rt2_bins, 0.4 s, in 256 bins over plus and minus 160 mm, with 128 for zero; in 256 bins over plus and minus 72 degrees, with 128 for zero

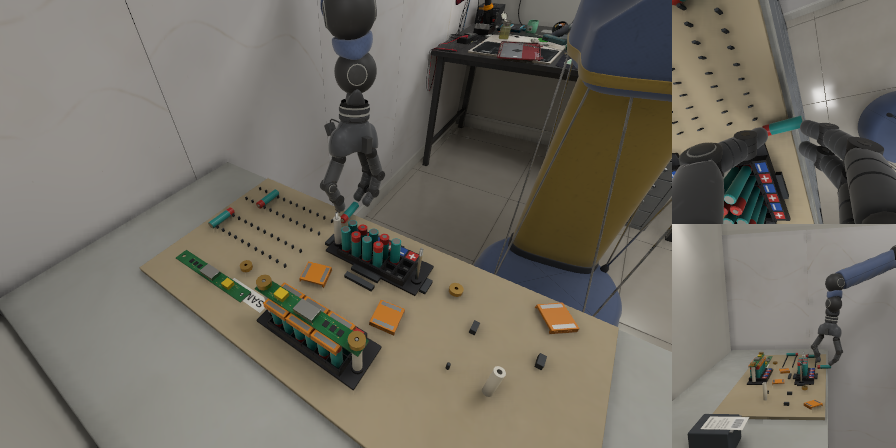R 613 -579 57, 17 3 -98, -89 43 -14, 41, tips 0 -33 177, 15 30 178, -15 31 178. Base. Camera 1147 -312 529, -64 -37 -67, -46 88 -5

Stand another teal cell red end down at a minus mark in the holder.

0 119 127 130 134 108 106 205 128 130 129 128 127 129 128 126 129 128 128 128
